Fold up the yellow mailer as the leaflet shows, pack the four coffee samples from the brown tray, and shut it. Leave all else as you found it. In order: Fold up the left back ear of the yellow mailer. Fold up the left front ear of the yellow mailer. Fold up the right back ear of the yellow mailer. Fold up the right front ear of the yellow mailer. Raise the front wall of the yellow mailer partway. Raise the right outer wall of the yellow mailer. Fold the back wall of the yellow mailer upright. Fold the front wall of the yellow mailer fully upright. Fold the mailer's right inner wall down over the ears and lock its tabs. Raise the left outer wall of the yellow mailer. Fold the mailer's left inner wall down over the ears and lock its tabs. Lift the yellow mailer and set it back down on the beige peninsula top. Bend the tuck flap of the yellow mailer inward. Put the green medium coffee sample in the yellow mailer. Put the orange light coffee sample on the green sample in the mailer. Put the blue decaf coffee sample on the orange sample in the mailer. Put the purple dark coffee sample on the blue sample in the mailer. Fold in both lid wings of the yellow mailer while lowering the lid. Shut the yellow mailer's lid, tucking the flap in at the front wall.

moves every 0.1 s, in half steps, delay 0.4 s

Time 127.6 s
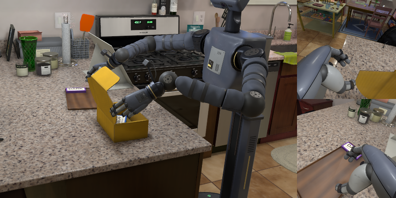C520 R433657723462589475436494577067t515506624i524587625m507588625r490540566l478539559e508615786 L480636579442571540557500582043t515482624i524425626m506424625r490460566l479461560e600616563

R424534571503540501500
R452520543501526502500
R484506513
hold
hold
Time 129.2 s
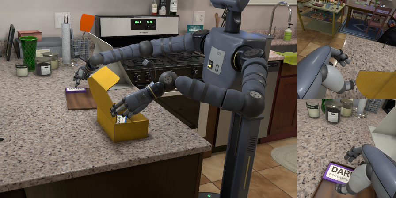C520 R407668751454589496479494597067t515506624i524587625m507588625r490540566l478539559e502619771 L479636579442571540557500582043t515482624i524425626m506424625r490460566l479461560e600616563

R505516485
R507504474
R508502468
R506502472
R504508488
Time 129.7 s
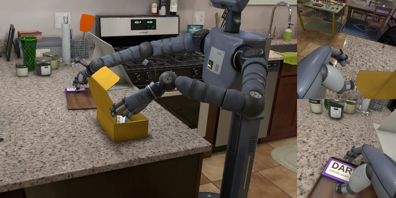C520 R407676751455589494474494596067t515506624i524587625m507588625r490540566l478539559e503621771 L479636579442571540557500582043t515482624i524425626m506424625r490460566l479461560e600616563

R501512502
R499508506
hold
hold
Rt500505500i500495500m500496500
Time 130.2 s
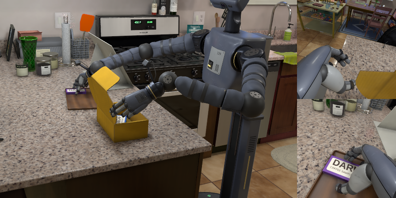C520 R408677745455589494474493596067t515506624i524587625m507588625r490540566l478539559e503623768 L479636579442571540557500582043t515482624i524425626m506424625r490460566l479461560e600616563

Rt500513500i500488500m500488500
Ri500488500m500488500
Rt499512500i500494500m500489500
Rt499500500i499500500m499500500
Rt499505499i499497499m499498499r500500499
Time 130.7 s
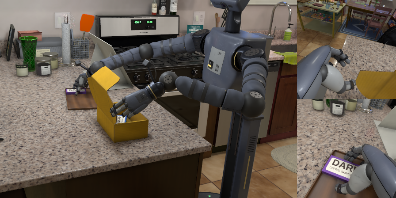C520 R408678746455589493474494596064t516506624i524585625m507586625r490540566l478539559e503623768 L480636579442571540557500582043t515482624i524425626m506424625r490460566l479461560e600616563

Rt500511498i499494499m499496498r500500497l501500497
Rt500515498i500492499m500493498
Rr500500497
Rt500515499i499492500m500492499r500500497l501500498
R501504502i499492499l501500498
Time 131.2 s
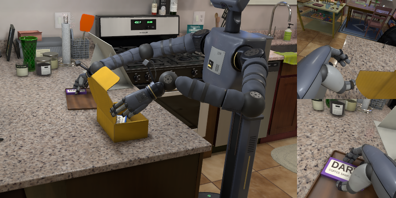C520 R408678746454589494474494596051t516512624i523578625m506579625r490540566l478539559e503623768 L480636579442571540557500582043t515482624i524425626m506424625r490460566l479461560e600616563

Rr500500497l500500498
Rt500515498r500500497l500500498
R500500500
R500472500r500501498l500501498
R502442499500498500500
R507434496500490500500
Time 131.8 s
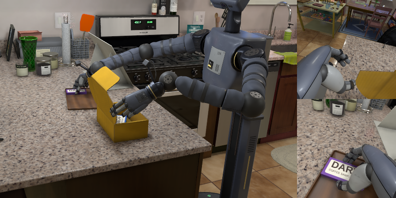C520 R408678746454589494474494596049t516513625i524577625m507578625r490540560l479539554e503623768 L480636579442571540557500582043t515482624i524425626m506424625r490460566l479461560e600616563

R517442489500480500500i500498500m500491498r500501499l500501499e506470542
R540454467500470500500
R565462443499460498500
R586468420499458498500m500490497r499501499l500501499
R600470404500458500500e515490533
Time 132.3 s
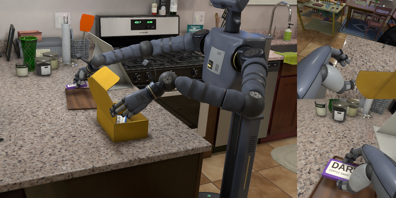C520 R409667745455589491469494595047t516515624i524574625m506579626r490541558l479540552e503619772 L479636579442571540557500582043t515482624i524425626m506424625r490460566l479461560e600616563

R600474397500458500500e508490519
R591476398500458500500r500501499e501498502
R577478399499466498500e492500484
R567480401499474498500e483502466
R561482400499476498500e478504452
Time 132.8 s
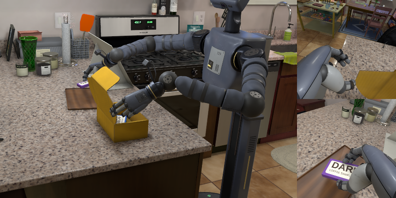C520 R431657725461589476437493577046t516515624i524574625m506579626r490542556l478542551e508615785 L479636579442571540557500582043t515482624i524425626m506424625r490460566l479461560e600616563

R559482397500476500500e477502446
R556484396500478500500e477504439
R555490395500478500500e478506430
R555496390499472498500e482508426
R557500382499468498500e485506422
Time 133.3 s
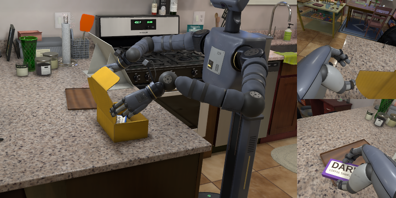C520 R451651696470589466417494556046t516515624i524574625m506579626r490543556l478542551e505615779 L479636579442571540557500582043t515482624i524425626m506424625r490460566l479461560e600616563

R558506373500466500500e488506412
R557508367500464500500e494508406
R550512376498464501500e500510419
R540518397498466501500e503508436
R523530437500472500500
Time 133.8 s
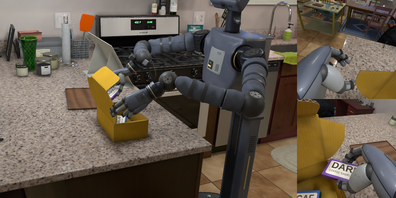C520 R466650665480589459406494533046t516515624i524574625m506579626r490543556l478542551e499616759 L479636579442571540557500582043t515482624i524425626m506424625r490460566l479461560e600616563

R509542473499478498500
R501556494497488499500
R499562503
R499548503t499513498e507520503
R500528500
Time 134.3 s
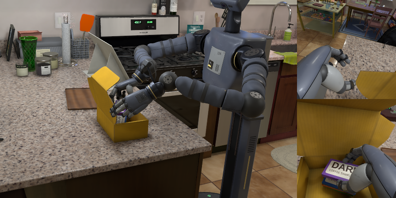C520 R478656638493589456400494503046t516515624i524574625m506579626r490543556l478542551e499619739 L479636579442571540557500582043t515482624i524425626m506424625r490460566l479461560e600616563

R500512500
hold
R499506503502500499500
hold
Rt500510499m500492498
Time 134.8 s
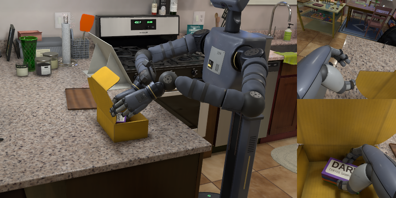C520 R478667638494589454400494500047t515515624i524574625m506579626r490543556l478542551e500625741 L479636579442571540557500582043t515482624i524425626m506424625r490460566l479461560e600616563

Rt500503500i500499500m500497500
R500504500t500499500i500501500m500501500
R500502500t500498500i500503500m500502500
R500496500t500497500i500504500m500503500
R498462501t500496500i500505501m500504500
R498428504t500495500i499511501m500506500r500500503l500498503
R494420516494502499500m500503499r500499504l500499503e488462518
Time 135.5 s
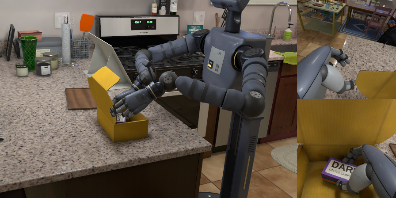C520 R478667638494589454400493500048t515514624i524574625m506580626r490543556l478542551e500625741 L480636579442571540557500582043t515482624i524425626m506424625r490460566l479461560e600616563

R486432533489504498500i499505500r500498507l501498505e490470543
R465444571482504498500i500501500r500499504l501499502e498484588
R444454604478504495500r500500504l500500502e508490626
R431458614476506496500r500500502l501499503e519490631
R426462603476506496500r500500502e527492614
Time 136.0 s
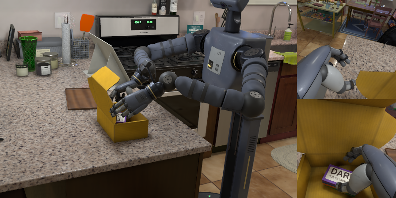C520 R477655639495588453400494501062t515508624i524584626m506587626r490542558l478541553e499620742 L479636579442571540557500582043t515482624i524425626m506424625r490460566l479461560e600616563

R423468586478504495500r500500502l501499503e527490590
R413474576481504496500r500500502e524486570
R392482566487504499500r500499501e514484539
R380488550
R410492516
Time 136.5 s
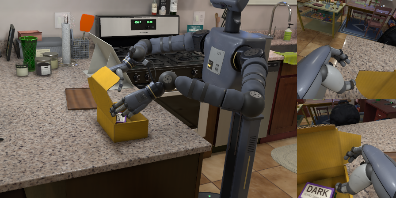C520 R462642663494577437400498507063t515507624i524586626m506586625r490541564l479539558e502616771 L479636580442571540557500582043t515482624i524425626m506424625r490460566l479461560e600616563

R453496483
R485498477
hold
hold
R501500502
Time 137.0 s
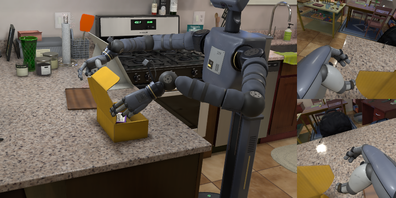C520 R435637678494571429400500509063t515507624i524586626m506586625r490540566l479539559e504612779 L479636579442571540557500582043t515482624i524425626m506424625r490460566l479461560e600616563

hold
hold
R517498482t500505500i500495500m500495500 L494500520t500494500i500505500m500505500
R533496466 L487498542
R534498456t500505500m500495500 L482498553i500506500m500505500
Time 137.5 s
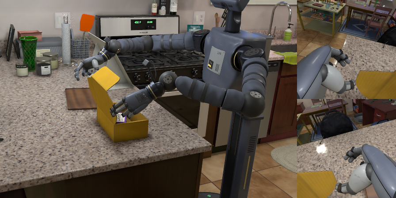C520 R433636675494571430400500509063t515507624i524586626m506586625r490540566l479539559e503613776 L479636579442571540557500582043t515482624i524425626m506424625r490460566l479461560e600616563

R526500456t500504500i500495500m500495500e490502473 L480500546t500496500i500506500m500505500e469502511
R515500471t500504500i500495500m500495500e493498483 L485500529t500496500i500506500m500505500
Rt499504500i500495500m500495500e497500492 Lt500496500i500506500m500505500
Rt499504500i500495500m500495500 Lt500496500i500506500m500505500
Rt500504500i500494500m500496500 Lt500496500i500506500m500505500
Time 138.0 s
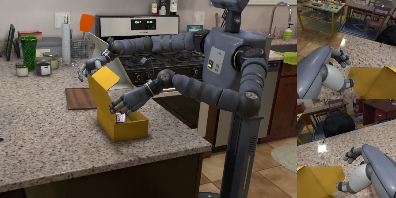C520 R438636669494571430400500509054t515512624i524581626m506581625r490540566l479539559e502614773 L477636587442571540557500582032t515477624i524430626m506429625r490460566l479461560e595618565

R501500502497500499500t500504500i500494500m500496500 Lt500496500i500506500m500505500
Rt500504500i500494500m500496500 Lt500496500i500506500m500505500
Rt500504500i500494500m500496500 Lt500495500i500506500m500505500
Rt500504500i500494500m500496500 Lt500495500i500506500m500505500
Rt500505500i500494500m500496500 Lt500495500i500506500m500506500
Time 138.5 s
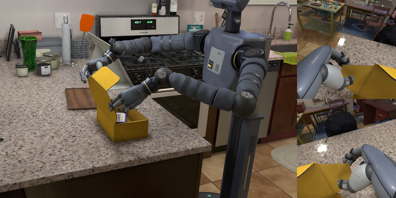C520 R440636665494571430400500509041t515518624i524573626m506574625r490540566l479539559e501614770 L475636590442571540557500582018t515471624i524439626m506437625r490460566l479461560e593618565

Rt500505500i500494500m500496500 Lt499495500m500506500
Rt500505500i500494500m500496500 Lt500499500m500503500
Rt500505500i500494500m500496500 Lt501491497i498506498m500502498r500500499l500500499
Rt500505500i500494500m500496500 Lt502483494i497510496m499505496r500500497l501500497
Rt500505500i500494500m500496501 Lt502478491i496512495m499508495
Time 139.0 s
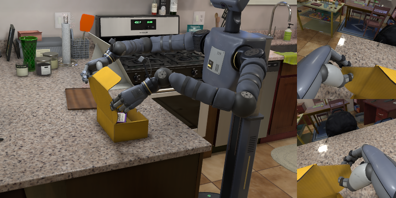C520 R440636665494570429400500509027t515524624i524564626m506568625r490540566l479539559e501614771 L475636590442571540557500582005t515465625i524447626m506444626r490460566l479461560e593618565

Rt500505500i500494499m500496500 Li497510496r500500497
Rt500505500m500495500 Lr500500497l501500497
Rt500505500i500499500m500494500 L499502498500498500500t503480492
Rt500505500m500495500 Lr500500497
Rt500500499m500494500 Lr500500497l500500498
